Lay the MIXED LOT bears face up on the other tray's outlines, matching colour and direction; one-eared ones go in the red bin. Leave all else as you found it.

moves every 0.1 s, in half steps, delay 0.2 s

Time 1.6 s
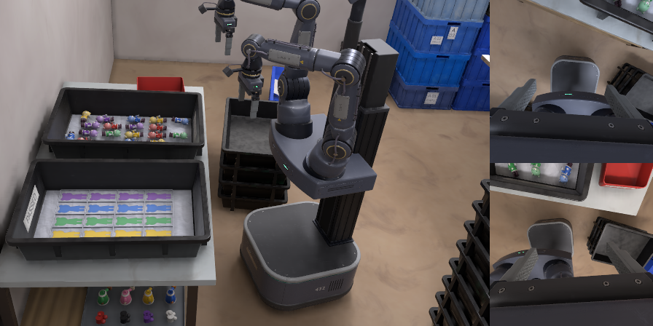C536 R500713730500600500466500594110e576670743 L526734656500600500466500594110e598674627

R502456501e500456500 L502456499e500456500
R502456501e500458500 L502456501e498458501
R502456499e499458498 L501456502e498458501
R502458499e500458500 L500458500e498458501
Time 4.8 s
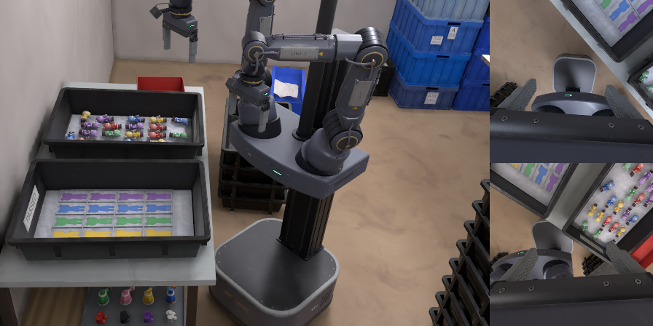C536 R466684627500600500425500566110e525639676 L524705575500600500425500566110e602643585

B539516553
B532513544
B524510532
B514506519
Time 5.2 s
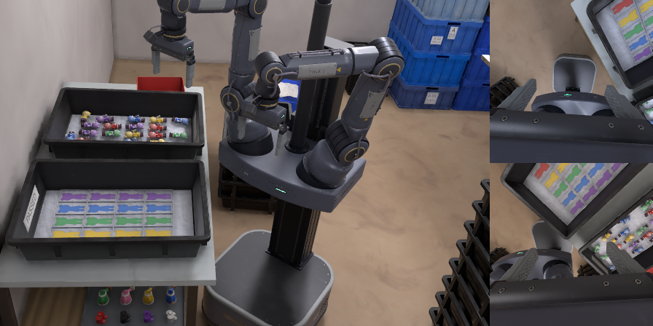C536 R467684592500600500415500553110e517639650 L532705550500600500415500553110e607643573

hold
hold
hold
hold
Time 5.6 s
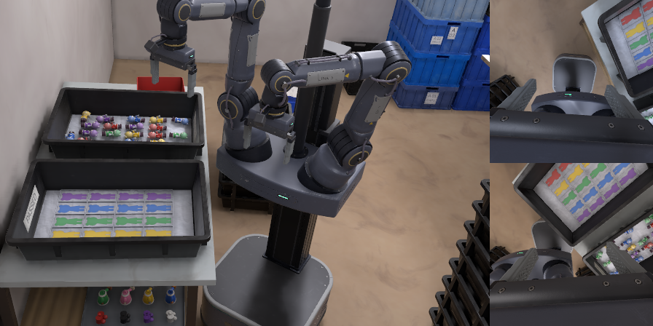C536 R468683585500600500413500550110e516639645 L535705545500600500413500550110e609643570

hold
hold
hold
hold
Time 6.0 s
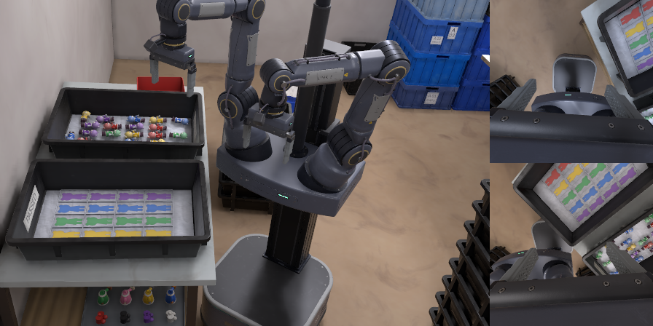C536 R467684585500600500413500550110e516639644 L534705545500600500413500550110e609643570

hold
R490498514 L504498501
R473498529500500500460 L506498500
R452500550500502500460 L511500501
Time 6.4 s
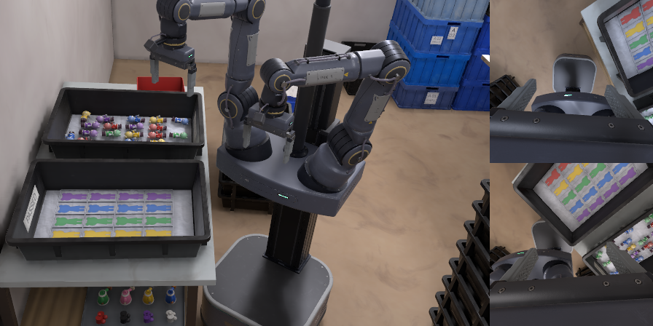C536 R467684586500600500413500550110e516639645 L535705545500600500413500550110e609643570

R437500567500504500460 L516500499
R422498582500510500500 L522498497
R411498594502514501460 L525498494
R409498599502518501460 L529500493
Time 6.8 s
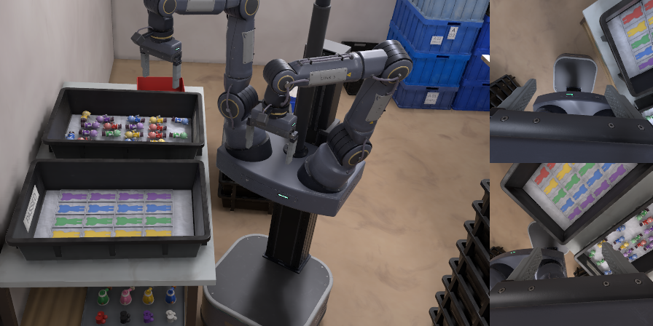C536 R454684599501600500415501553081e510640650 L538705544500600500413500550110e611643571

R410498603502522501470 L534500494
R414498603502524501500 L538498495
R416500609504524501500 L541498492
R424500609504522501500 L543498491
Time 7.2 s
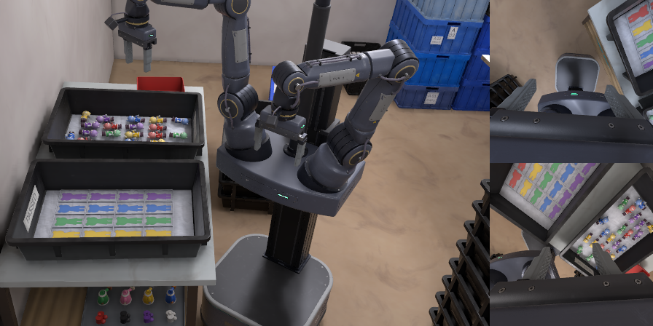C536 R434683619500600501424500565051e503641653 L544705542500600500413500550110e617643573

R428498614502524501500 L545498490
R437498617502524501500 L548500492
R445500621502524501500 L550500491
R456508624503524503500 L552498491
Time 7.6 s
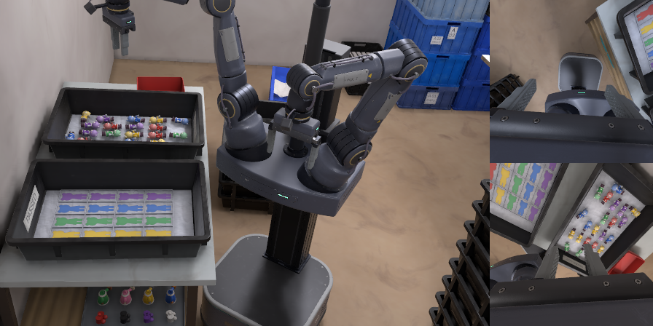C536 R418684643501600503437498577040e491645660 L553706540500600500413500550110e623644576

R466518628503524503500 L553498488
R478532628504524501500 L553498488
R489546621504522501500 L552500491
R499564615503522503500 L553500488
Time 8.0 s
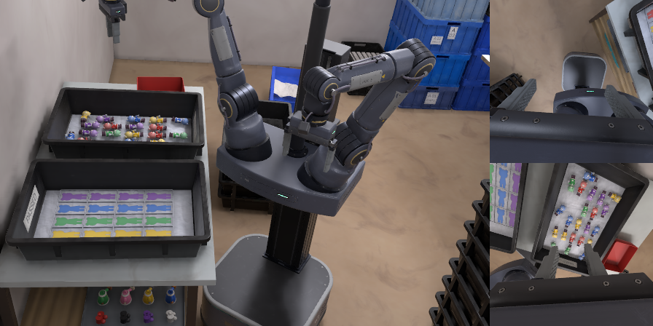C536 R410688669501600504451497587040e486649667 L564705538500600500413500550110e630644580

R507580605503524503500 L553500488
R511594591502524501500e508506525 L553498488
R511606578502524501500e504510532 L551498489
R512612565503522503500e500512529 L547500490
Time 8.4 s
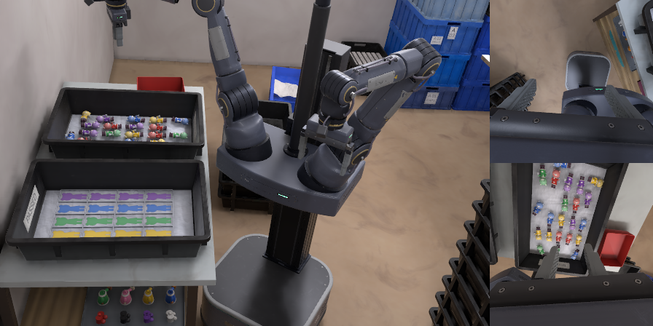C536 R410704692501600506467494594040e487650672 L574705535500600500413500550110e635646585

R510616553503522503500e497514530 L545500489
R509620543502524501500e491522540 L543500489
R510628539504524501500e489532553 L543500489
R507628529503522503500e485538553 L539500492
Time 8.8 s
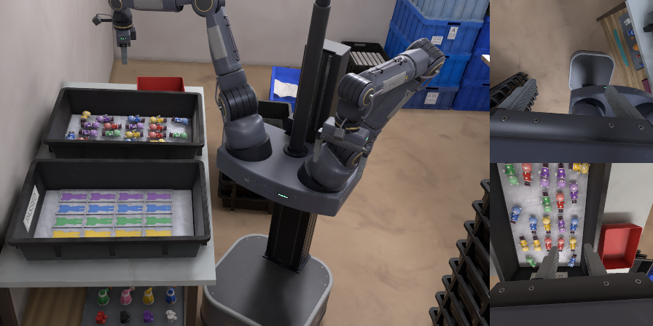C536 R412729704501600508483493598040e486653680 L584705533500600500413500550110e639647589

R507628523503522503500e483544555 L535498491
R505630517503520503500e478552559 L531500493
R503628511502516501500e477562561 L527500494
R502616508501510502500e477564555 L523500493
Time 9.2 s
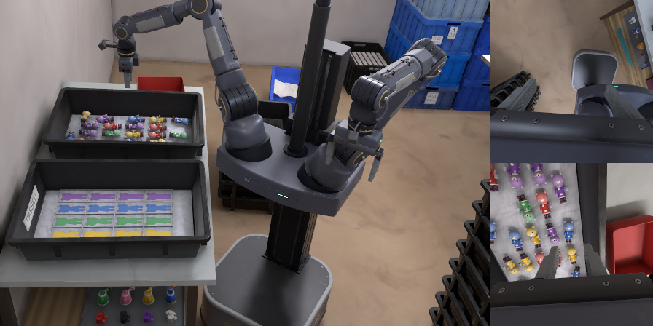C536 R414758710501600510499490600040e482663692 L591705532500600500413500550110e641648592

R502604506501506502500e477558542 L519500494
R501572502e484546530 L513500496
R502548499e494536527 L510500497
R502522499e499520517
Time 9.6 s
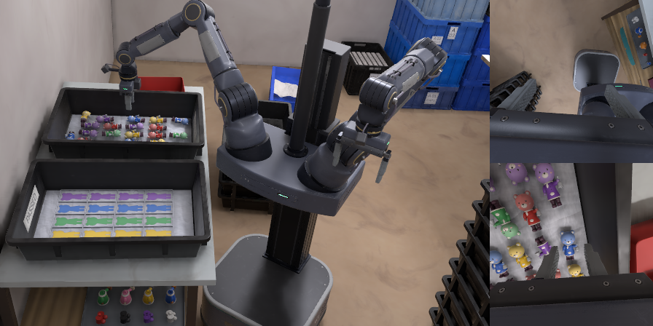C536 R414780711501599510505490599040e477676702 L595705531500600500413500550110e642648593

R502506499500502500500
hold
hold
hold
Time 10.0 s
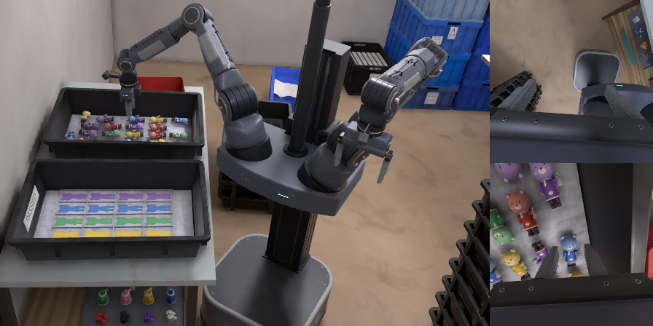C536 R414783711501599510506490599040e477678704 L595705531500600500413500550110e642648593

hold
R502496499
L504500499
hold
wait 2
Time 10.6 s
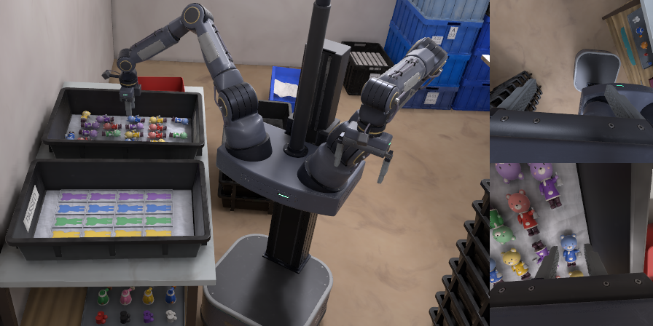C536 R414782711501599510506490599040e477678704 L596705531500600500413500550110e642648593

R500522500
R500544500501498502500
R500548500
R502536499500500500485e493528512
R502520499e497520511
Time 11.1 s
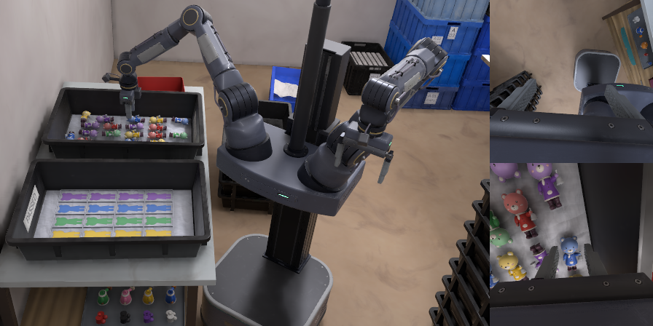C536 R414788711500599510505490599040e475682706 L596705531500600500413500550110e642648593

R502508499
hold
hold
hold
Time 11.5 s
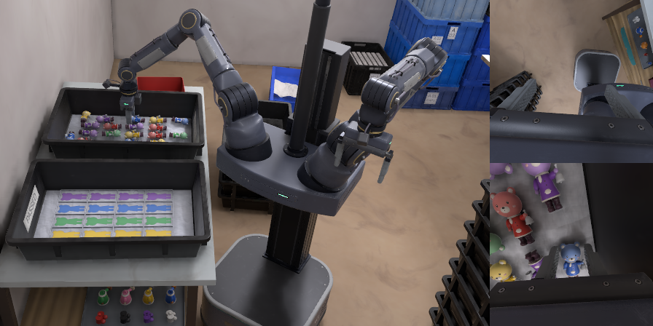C536 R414792711501599510505490599031e475685707 L596705531500600500413500550110e642648593

R502496499
R502480499500500500492
R501460498
R503430489
R503408476
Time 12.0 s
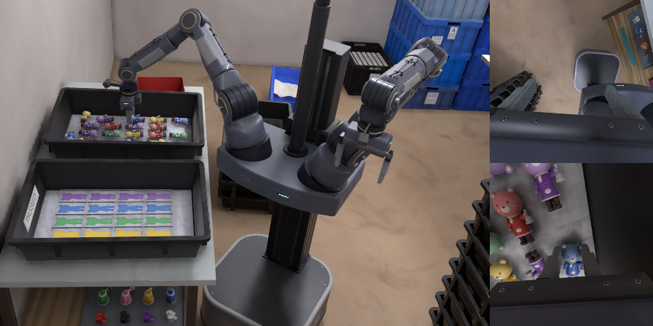C536 R414790711501599510505490599030e476682706 L595705531500600500413500550110e642648593

R508400445500498500500
R514408414500496500500
R514428389498496499500
R515446378496496499500
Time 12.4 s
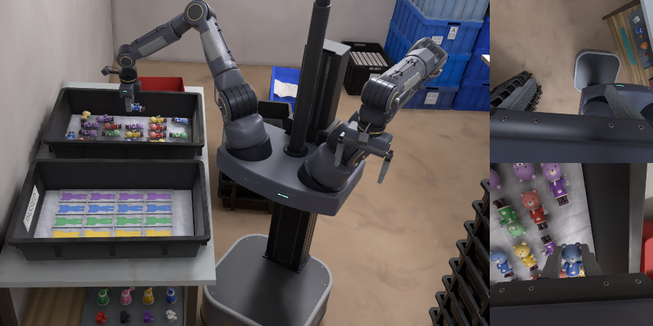C536 R415772703500599510504490599030e481668698 L596705531500600500413500550110e642648593

R517462369496494499500
R518472365
R518482365498496499500e487478452
R517488363496494499500e481486458
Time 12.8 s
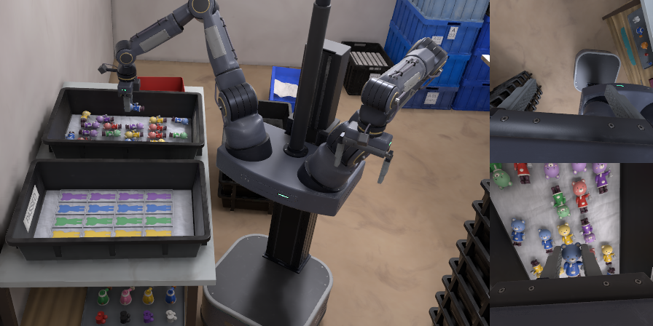C536 R418761677500600509501491600030e482659687 L596705530500600500413500550110e642648593

R519492363496494499500
R518496367496496499500
R517500363496494501500
R516504366496494501500
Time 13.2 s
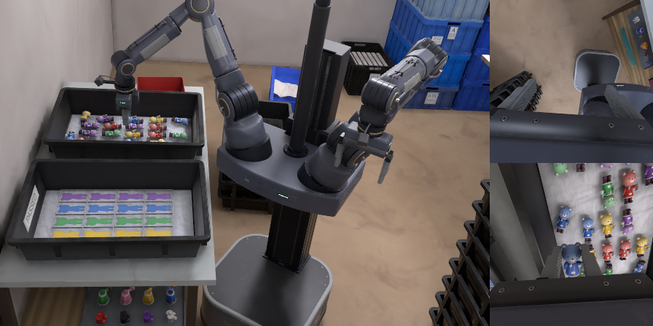C536 R422759648500600507497493600030e476658679 L596705530500600500413500550110e642648593

R517508363496494499500
R518514367496496499500
R518520365496496501500
R518526365496496501500
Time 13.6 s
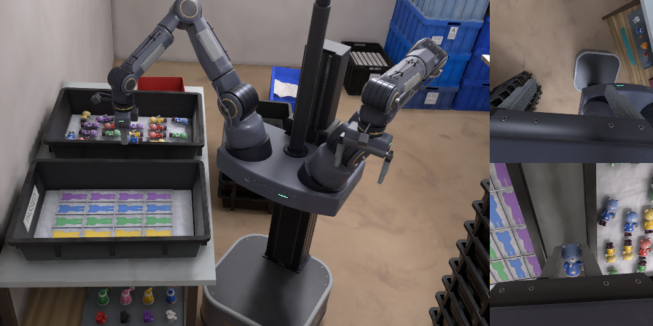C536 R425760619500600505493495600030e462666673 L596705530500600500413500550110e642648593

R516540374496494501500e421576432
R516554382e418602435
R513570404498496501500e424616444
R509576433e448596453
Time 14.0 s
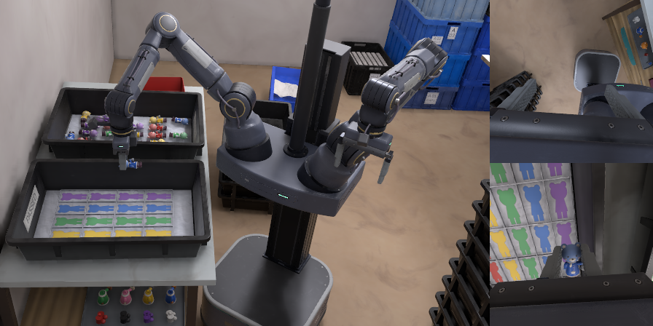C536 R429768592500600503490497599030e445683659 L596705530500600500413500550110e642648593

R506564465e469572474
R504546486498500501500e481558491
R501524498e490534503
hold
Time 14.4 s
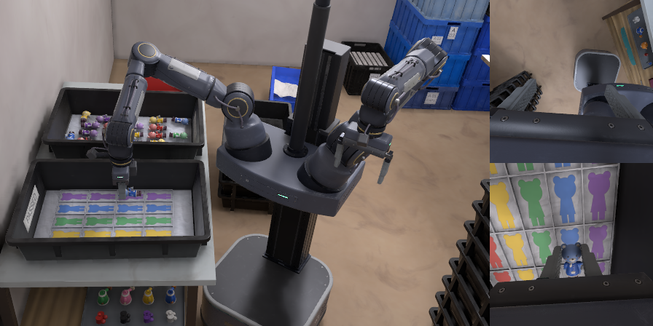C536 R431782579500600503488497599030e436700652 L595705530500600500413500550110e642648593

hold
hold
hold
hold
hold
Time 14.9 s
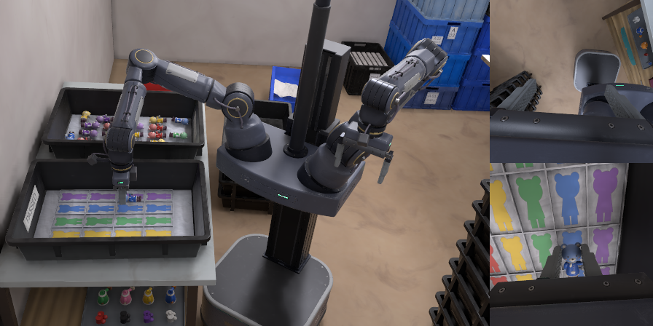C536 R430784579500600502488498599030e436702652 L596705530500600500413500550110e642648593

R501498504
hold
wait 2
R502520499
R502540499
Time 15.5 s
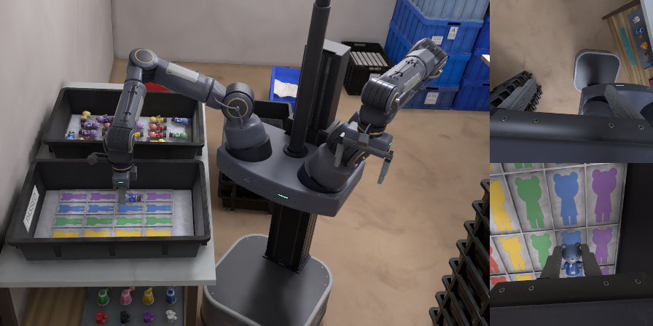C536 R430784579500600502488498599030e436701652 L596705530500600500413500550110e642648593

R500542500
R500526500498500501510
R502512501
hold
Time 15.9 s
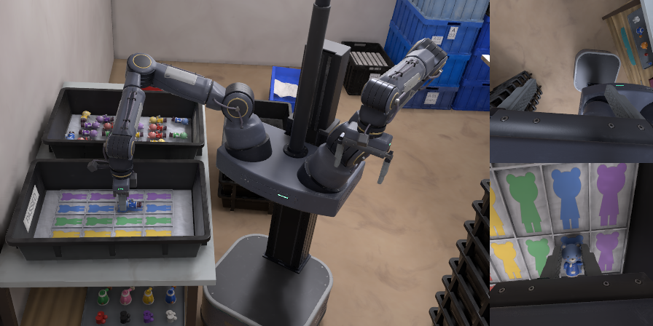C536 R430792579500600502488498599030e435706651 L595705530500600500413500550110e642648593

hold
R500496500
R500482500
R501462502
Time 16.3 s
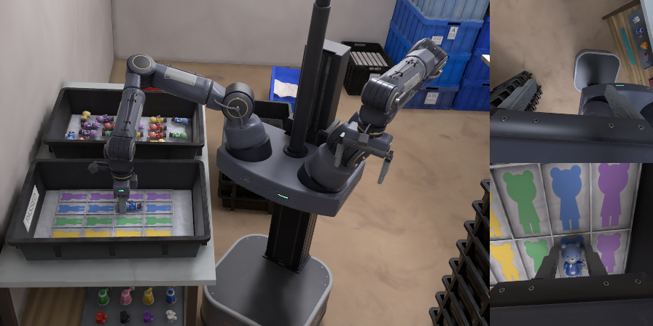C536 R430793579500600502488498599040e435706651 L596705530500600500413500550110e642648593

R502436506
R500412513499502498500
R494398535498508494500
R486400558498512492500
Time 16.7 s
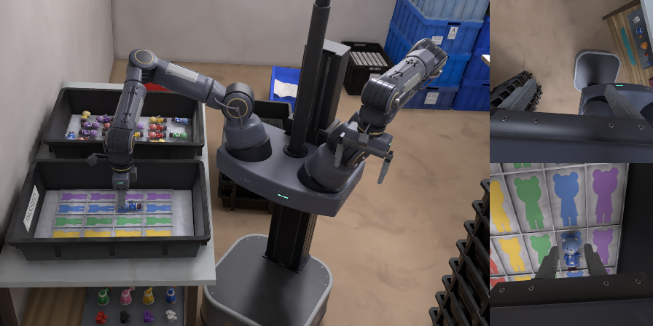C536 R430780580500600501489499599040e437699654 L595705530500600500413500550110e642648593

R478412586497516490500
R475434604497518490500
R471458618497518489500
R469474624497518489500
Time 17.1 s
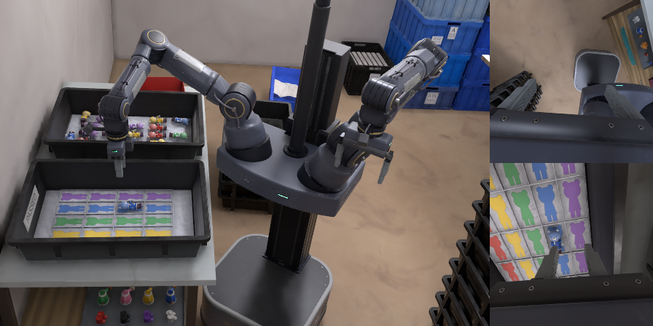C536 R426762596506600499500501600040e445687670 L596705530500600500413500550110e642648593

R467488625498518488500
R469494624498518488500
R470498622498518488500e538508564
R469500626501518489500e534512557
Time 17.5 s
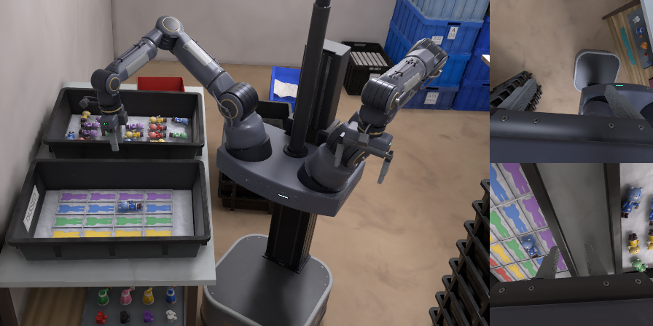C536 R419759622514599495513503599040e455684687 L596705530500600500413500550110e642648593

R470502616501516489500
R474508602501516489500
R481534575500514492500 L502500499
R488564552500514494500
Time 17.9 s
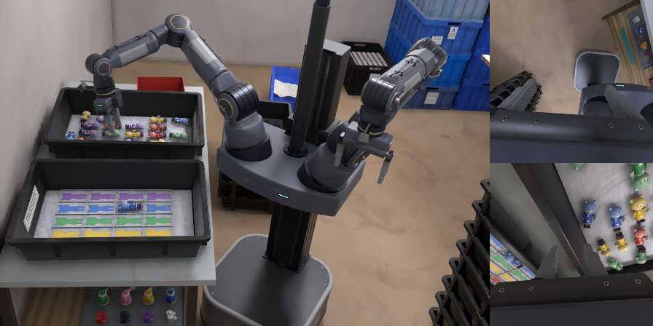C536 R412759646522597492526502597040e461687697 L596705530500600500413500550110e642648593

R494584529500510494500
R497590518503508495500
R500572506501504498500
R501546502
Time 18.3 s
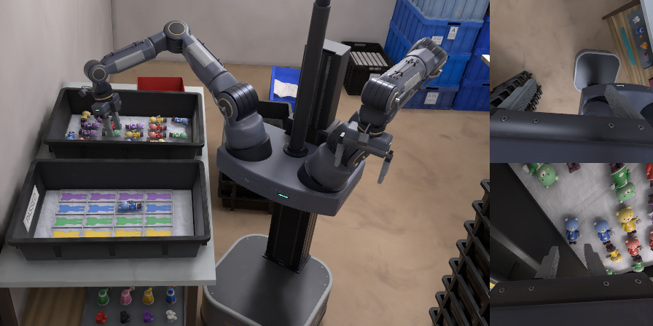C536 R410776654526596491533500594040e459697700 L595705530500600500413500550110e642648593

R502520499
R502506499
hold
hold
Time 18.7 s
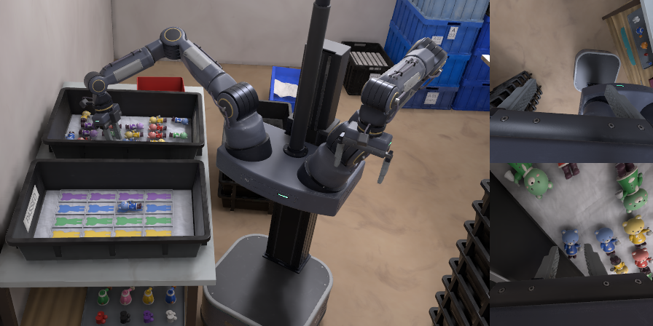C536 R410782654526596491534500594040e457701700 L595705530500600500413500550110e642648593

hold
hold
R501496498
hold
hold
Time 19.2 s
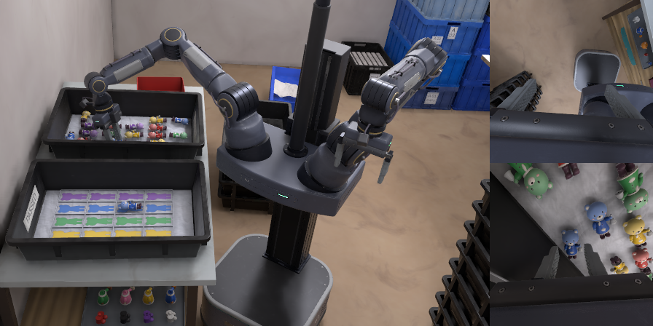C536 R410782654526596491534500594040e457701700 L595705530500600500413500550110e642648593

hold
R502484499499496502500
R502470499495486506500
R502458499489460512500
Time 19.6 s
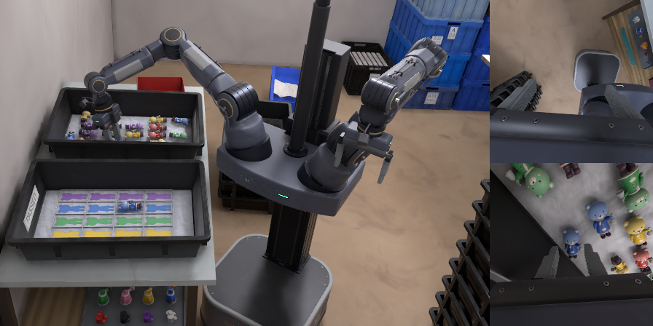C536 R410781654526596491533501594040e457700700 L595705530500600500413500550110e642648593

R502452499485434519500
R504454499484422524500e530490524
R508460498484422524500
R519478494486424523500
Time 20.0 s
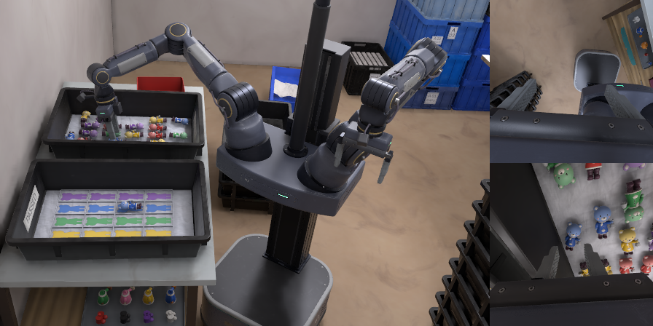C536 R410772654517598490492511599040e462696703 L595705530500600500413500550110e642648593

R529494491490426524500
R525516492492426523500
R513530496492424523540
R504542499495420526540e514546527
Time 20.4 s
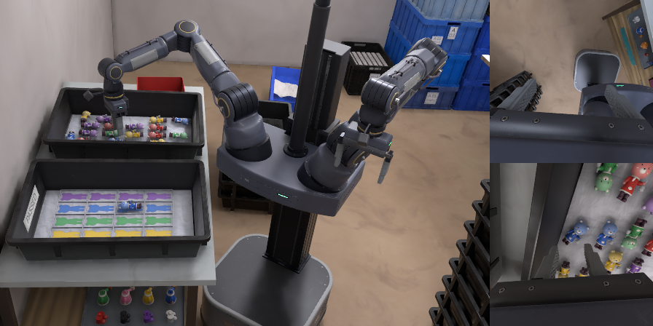C536 R415771652506599489440513579040e469697709 L596705530500600500413500550110e642648593

R500544500499424525540
R499542498499446517540
R500536500500472508500
R502520499
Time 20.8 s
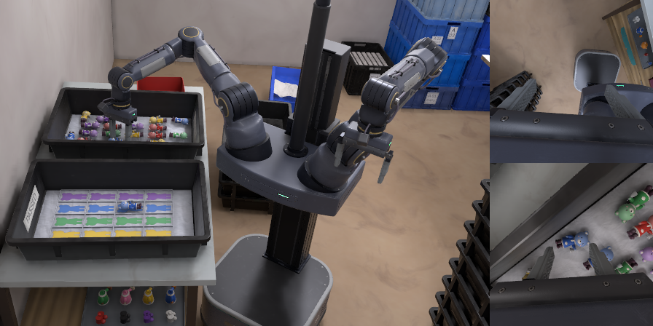C536 R415780652496599487408501538070e471706714 L596705530500600500413500550110e642648593

R502504499501498502500
hold
hold
R500522500
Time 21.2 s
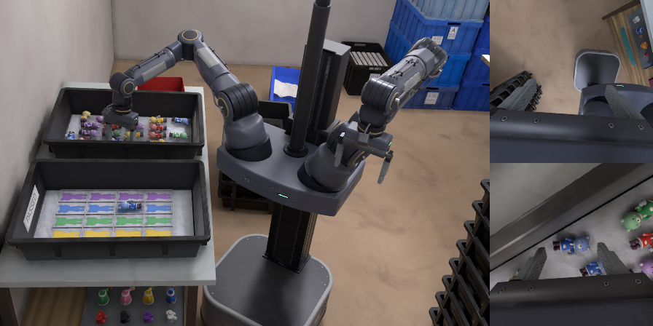C536 R415782652495599487406500534081e471707714 L596705530500600500413500550110e642648593

R500544500
R502550499
R502538499500500500484
R502522499
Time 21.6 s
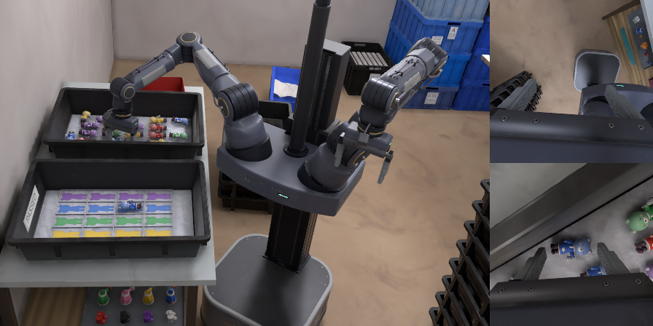C536 R415790652495599487406500534081e470711714 L595705530500600500413500550110e642648593

hold
hold
hold
hold
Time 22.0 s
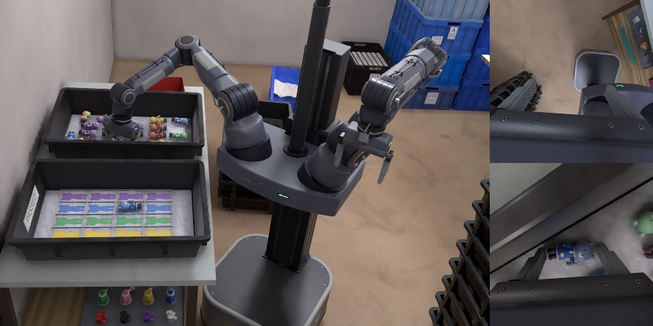C536 R415793652495599487406500534071e469712714 L596705530500600500413500550110e642648593

R502496499
R502482499500500500492
R500462500e507486502
R500434500
R501410498500498500500
